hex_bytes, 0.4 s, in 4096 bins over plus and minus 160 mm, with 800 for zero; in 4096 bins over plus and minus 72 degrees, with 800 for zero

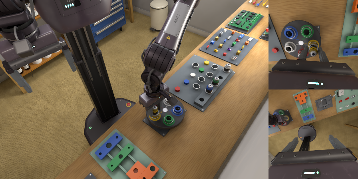R -251 323 336, 0 100 0, -83 0 -55, 110. L 19 642 426, 0 100 0, -80 0 -60, 37. Base. Camera 1581, -8 76 64, 99 10 0

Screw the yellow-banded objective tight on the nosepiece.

8007FC7FF8008008000008058037FF80380179AFFF800800800
